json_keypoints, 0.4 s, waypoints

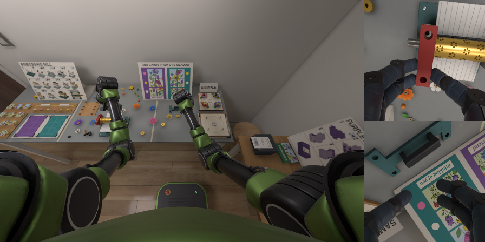R 715 -9 110, 67 22 -71, 19 87 45, 32, tips 0 -25 145, 12 24 147, -12 24 146. L 586 435 161, 0 -3 -100, -1 100 -3, 12, tips 0 14 145, 12 -15 147, -12 -15 147. Base. Head 0 57. Camera 105 2 800, 54 0 -84, 0 -100 0
{"right": {"points": [634.5, -35.7, 195.6, 709.8, -31.9, 98.7, 719.6, 13.2, 121.8], "thumb": [0.0, -25.0, 145.3], "index": [11.5, 23.8, 146.6], "middle": [-11.5, 23.8, 146.5]}, "left": {"points": [586.3, 439.0, 281.0, 586.0, 451.5, 160.5, 586.3, 419.0, 161.5], "thumb": [0.0, 14.3, 144.9], "index": [11.5, -15.0, 146.8], "middle": [-11.5, -15.4, 146.7]}, "base": [0.0, 0.0, 0.000], "head": [0.000, 1.000]}

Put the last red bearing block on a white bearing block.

{"right": {"points": [665.2, -14.6, 202.9, 734.9, -18.8, 102.0, 715.9, 29.2, 100.0], "thumb": [0.0, -25.5, 145.2], "index": [11.5, 24.4, 146.6], "middle": [-11.5, 23.6, 146.4]}, "left": {"points": [586.4, 438.8, 281.1, 586.1, 445.1, 160.9, 586.2, 425.0, 161.5], "thumb": [0.0, 0.1, 138.2], "index": [11.5, -1.2, 141.0], "middle": [-11.5, -3.1, 141.9]}, "base": [0.1, 0.2, 0.000]}
